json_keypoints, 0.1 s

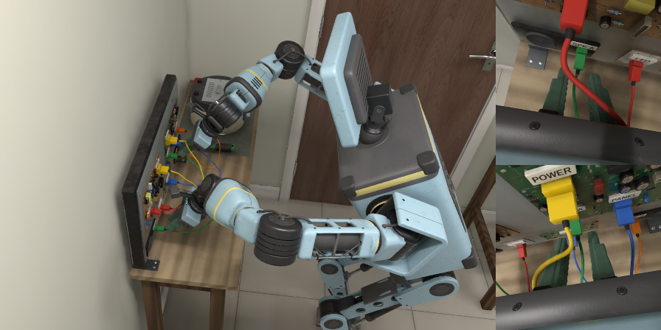R 676 -91 209, 62 0 -78, -1 -100 -1, 24. L 673 136 121, 62 -1 -78, 0 -100 1, 24. Base. Camera 446 1060 1248, 2 -73 -68, -99 -8 7
{"right": {"points": [601.4, -91.6, 303.5, 676.0, -69.1, 209.6, 675.7, -112.9, 209.1]}, "left": {"points": [598.5, 137.4, 214.4, 673.2, 114.6, 120.8, 673.3, 158.3, 120.3]}, "base": [0.0, 0.0, 0.000]}

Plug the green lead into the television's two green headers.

{"right": {"points": [561.0, -96.6, 323.5, 635.5, -74.1, 229.6, 635.2, -117.9, 229.1]}, "left": {"points": [560.0, 141.3, 246.6, 634.6, 118.5, 152.7, 634.6, 162.4, 152.4]}}
